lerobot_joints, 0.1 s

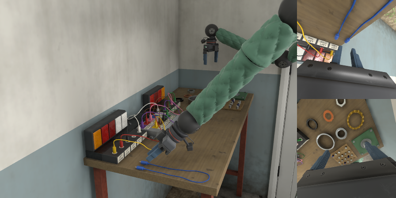R joints 50 5 -36 78 34 -116 38, 889 6 255, 0 0 -100, 0 -100 0, 110. L joints 71 98 -121 92 0 -22 -64, 470 963 64, 55 45 -70, -64 77 -1, 28. Torso joints 900. Camera -273 1626 604, 71 -64 -30, -67 -74 -3
{"right_j1.pos": 50.2, "right_j2.pos": 5.5, "right_j3.pos": -36.3, "right_j4.pos": 78.3, "right_j5.pos": 34.1, "right_j6.pos": -115.9, "right_j7.pos": 38.4, "right_grip.pos": 100, "left_j1.pos": 71.4, "left_j2.pos": 97.6, "left_j3.pos": -120.7, "left_j4.pos": 91.6, "left_j5.pos": 0.3, "left_j6.pos": -22.3, "left_j7.pos": -64.1, "left_grip.pos": 25, "t1.pos": 900.3}

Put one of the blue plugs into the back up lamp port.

{"right_j1.pos": 50.1, "right_j2.pos": 5.5, "right_j3.pos": -36.3, "right_j4.pos": 78.6, "right_j5.pos": 34.1, "right_j6.pos": -116.0, "right_j7.pos": 38.5, "right_grip.pos": 100, "left_j1.pos": 71.4, "left_j2.pos": 96.2, "left_j3.pos": -122.0, "left_j4.pos": 90.5, "left_j5.pos": -2.1, "left_j6.pos": -22.9, "left_j7.pos": -61.2, "left_grip.pos": 25, "t1.pos": 900.4}
